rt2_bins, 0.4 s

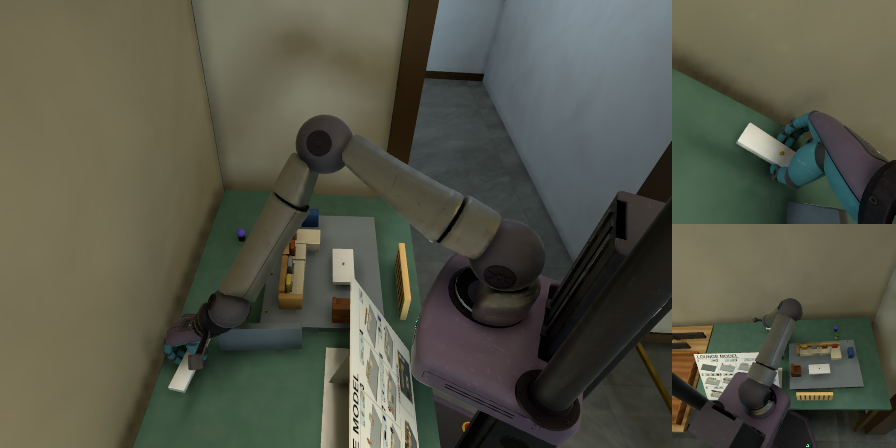R 589 254 17, 0 0 -100, 96 26 0, 35, tips 15 22 124, 24 72 125, 6 72 125, -10 40 67, -21 40 59. Base. Camera 112 560 889, 31 -67 -68, -89 -45 4

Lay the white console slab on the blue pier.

0 128 128 128 128 128 128 213 130 148 122 127 117 125 128 119 125 128 128 124 128 128 126 128 128 128
